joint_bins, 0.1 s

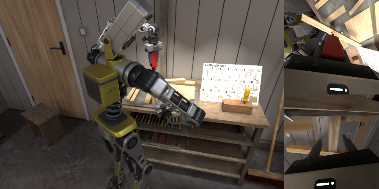R joints 38 41 -102 91 58 41 -30, 362 -14 838, 47 88 1, -85 46 -26, 66. L joints 120 26 -101 103 -62 86 150, 388 61 1138, 0 -2 -100, 97 -23 0, 42. Torso joints 463. Base. Camera -480 -765 1620, 57 63 -53, 72 -69 -4

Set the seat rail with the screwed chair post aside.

129 119 126 119 132 129 141 152 128 128 128 128 128 128 128 74 128 128 128 128
